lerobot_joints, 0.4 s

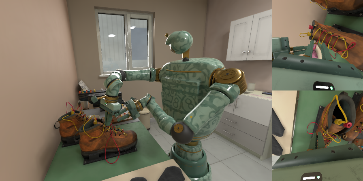R joints 101 19 -93 87 -135 109 14, 556 -81 976, 19 -10 -98, 31 -94 16, 4. L joints 58 -4 -83 103 20 -115 26, 480 -130 968, 91 -18 -36, -37 1 -93, 26. Torso joints 298. Base. Camera 710 511 1280, -47 -85 -22, -87 49 -3
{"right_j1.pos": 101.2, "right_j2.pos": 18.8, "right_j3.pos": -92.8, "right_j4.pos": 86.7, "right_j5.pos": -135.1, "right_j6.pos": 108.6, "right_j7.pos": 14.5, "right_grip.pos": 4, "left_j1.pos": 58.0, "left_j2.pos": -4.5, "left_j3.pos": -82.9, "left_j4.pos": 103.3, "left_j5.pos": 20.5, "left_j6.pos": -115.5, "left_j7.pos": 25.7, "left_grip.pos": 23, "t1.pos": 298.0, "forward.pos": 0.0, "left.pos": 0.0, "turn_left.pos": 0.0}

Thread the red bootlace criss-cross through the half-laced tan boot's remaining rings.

{"right_j1.pos": 97.6, "right_j2.pos": 27.1, "right_j3.pos": -87.3, "right_j4.pos": 99.0, "right_j5.pos": -143.7, "right_j6.pos": 109.3, "right_j7.pos": 44.4, "right_grip.pos": 0, "left_j1.pos": 58.0, "left_j2.pos": -4.5, "left_j3.pos": -82.9, "left_j4.pos": 103.1, "left_j5.pos": 20.5, "left_j6.pos": -115.5, "left_j7.pos": 25.6, "left_grip.pos": 23, "t1.pos": 298.0, "forward.pos": -0.1, "left.pos": 0.0, "turn_left.pos": 0.0}
